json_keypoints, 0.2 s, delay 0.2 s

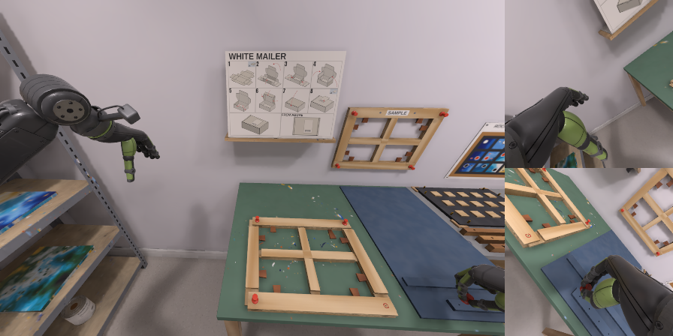R 317 -543 77, 4 -2 -100, 94 34 3, 2, tips 15 37 124, 23 53 125, 7 55 125, -10 42 56, -22 42 51. L 502 329 338, 1 0 -100, -100 0 -1, 96, tips 15 12 123, 21 -106 124, 4 -106 125, -13 -107 122, -28 -104 102. Base. Camera 110 3 589, 84 4 -54, 5 -100 0
{"right": {"points": [312.2, -540.3, 196.6, 306.8, -546.3, 76.3, 327.3, -538.8, 77.0], "thumb": [15.5, 37.3, 124.0], "index": [23.3, 53.0, 125.2], "middle": [6.6, 55.5, 125.3], "ring": [-9.9, 42.4, 56.1], "little": [-21.9, 42.0, 50.9]}, "left": {"points": [500.4, 329.0, 457.8, 443.6, 329.3, 337.2, 559.6, 329.0, 338.4], "thumb": [15.0, 12.0, 123.1], "index": [21.1, -105.7, 124.2], "middle": [4.0, -106.2, 125.3], "ring": [-12.5, -106.9, 121.5], "little": [-28.1, -104.4, 102.2]}, "base": [0.0, 0.0, 0.000]}

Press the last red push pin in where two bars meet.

{"right": {"points": [307.1, -468.5, 196.5, 305.9, -474.5, 76.3, 324.7, -467.6, 77.4], "thumb": [15.5, 45.0, 121.7], "index": [22.7, 49.9, 123.6], "middle": [6.2, 49.6, 122.6], "ring": [-10.4, 41.9, 56.7], "little": [-21.4, 41.6, 51.2]}, "left": {"points": [500.5, 329.5, 457.6, 443.7, 329.6, 337.1, 559.7, 329.3, 338.2]}}
